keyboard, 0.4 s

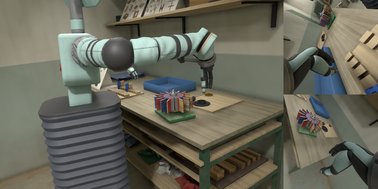R 228 218 814, 0 100 1, 48 0 88, 52, tips 13 7 105, 17 72 105, 4 72 105. L -86 336 1719, 27 94 22, -66 1 75, 16, tips 13 -25 105, 18 -54 105, 4 -54 106. Base. Camera 1286, -2 27 96, 100 8 0

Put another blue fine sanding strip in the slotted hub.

L> a34 f12 w60 i3 e6 l4
